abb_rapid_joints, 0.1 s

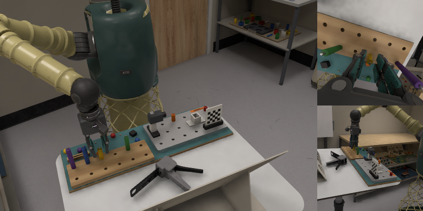R joints 130 32 49 100 -58 -71 37, 752 -141 81, 0 0 -100, 22 -98 0, 30. Torso joints 565. Camera 1524 -30 785, -80 11 -59, 18 98 -6
MoveAbsJ [130.4,32.0,49.5,99.7,-57.8,-71.2,37.3], vmax, fine, tool0;
g_MoveTo 29.6;
Set_torso [564.7];

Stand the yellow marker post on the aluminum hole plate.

MoveAbsJ [129.7,32.0,49.2,100.1,-58.6,-70.2,37.7], vmax, fine, tool0;
Set_torso [565.7];
